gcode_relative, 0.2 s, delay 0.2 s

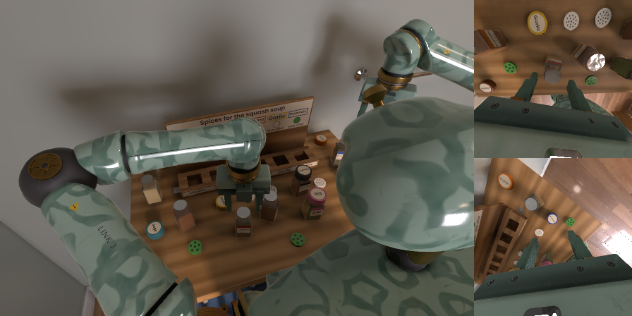R 465 -280 215, 0 0 -100, -69 -72 0, 58. L 384 108 122, 0 0 -100, -27 -96 0, 58. Base. Camera 60 209 609, 70 -19 -69, -28 -96 -2

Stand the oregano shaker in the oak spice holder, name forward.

T1 G91 G1 X14.3 Y-1.7 Z-3.7 A-0.2 B0.1 C-8.0 S58.0
